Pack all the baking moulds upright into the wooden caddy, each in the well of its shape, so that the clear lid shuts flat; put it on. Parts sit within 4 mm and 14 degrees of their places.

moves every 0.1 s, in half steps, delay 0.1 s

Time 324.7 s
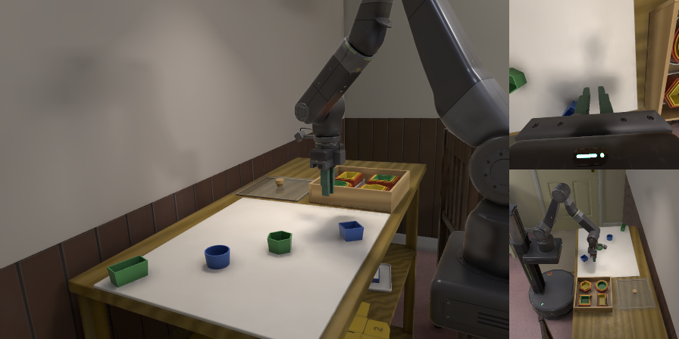C513 R543581506500600501560499580016e569451455

R425502419
R426504417500504500500
R426508417500504500500
R428514420498504501500
R430522426498504501500
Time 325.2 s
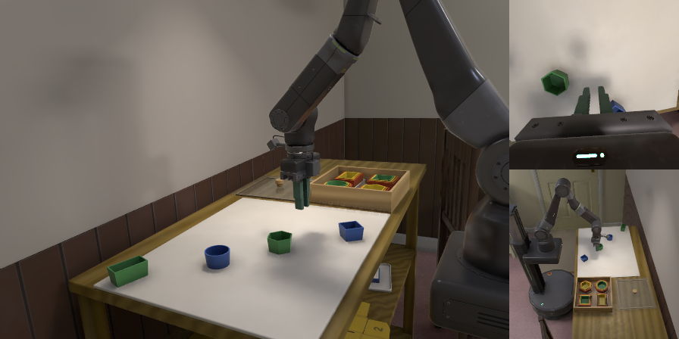C513 R525582486501600501564499577016e560451442

R442530435498504501500
R457536450501504502500
R475534473501504502500
R489526488
R499514498
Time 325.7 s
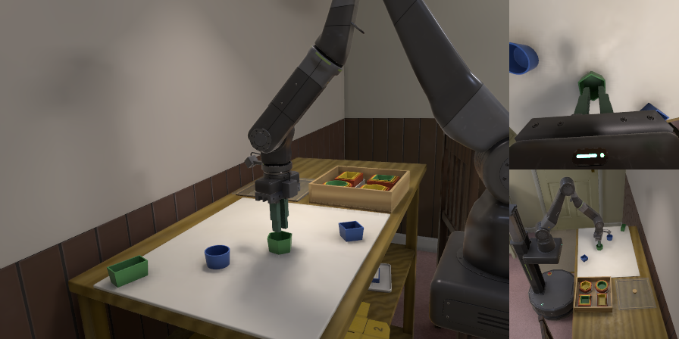C513 R509590469500600501567499574016e550455436

R500506500498500501500
hold
hold
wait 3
R503502501
hold
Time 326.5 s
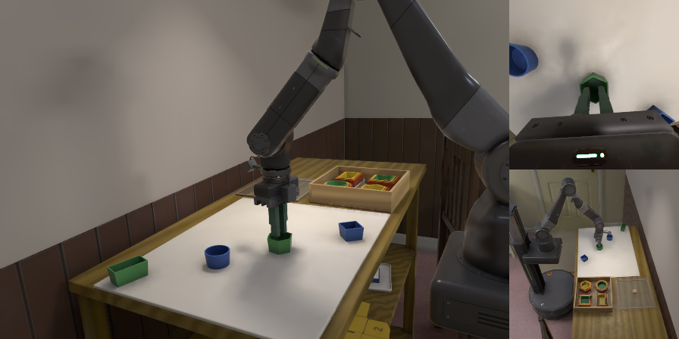C513 R509591469500600500567500574016e548456436

hold
hold
R502512499
R502522499
R502526499
R502526499
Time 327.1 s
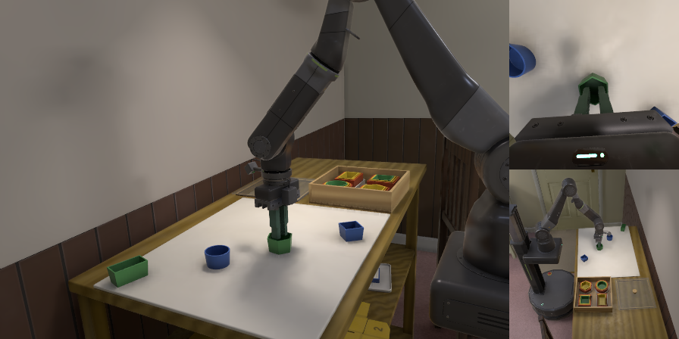C513 R509593469500600500567500574016e547457437

R500520500
R500512500500500500513
R502506499
hold
hold
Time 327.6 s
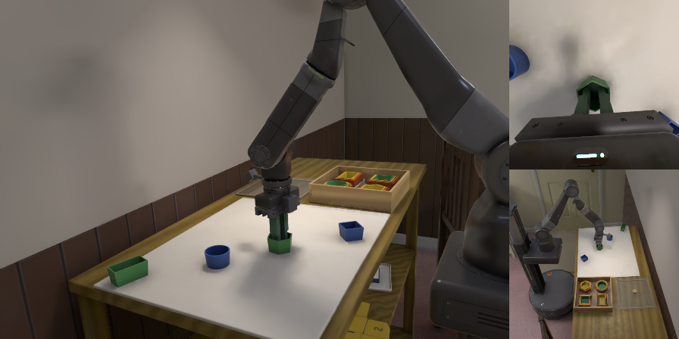C513 R509598469500600500567500574022e544460438

hold
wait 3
R500490500
R500474500
R503452501
R507436505
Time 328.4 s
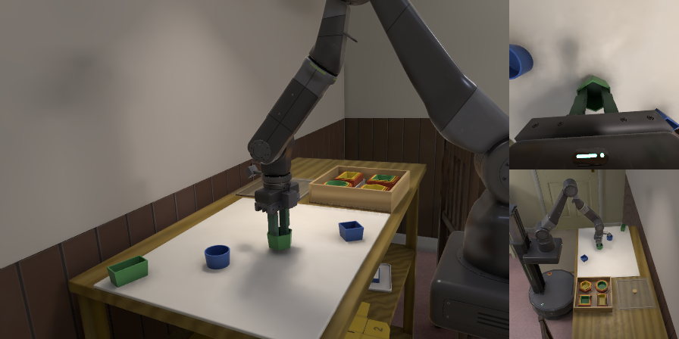C513 R509594469500600500567500574027e546458437

R524434521500502500500
R543446541500506500500
R561462558500508500500
R571476569500508500500
R577486575500508500500
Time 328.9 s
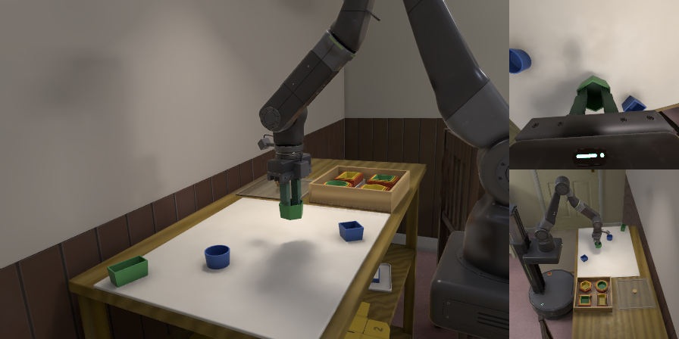C513 R519579479499600500570500571027e560450438

R577492575502510499500
R579496574502510499500
R579500574501508497500
R578502577499508498500
R577502575500510500500
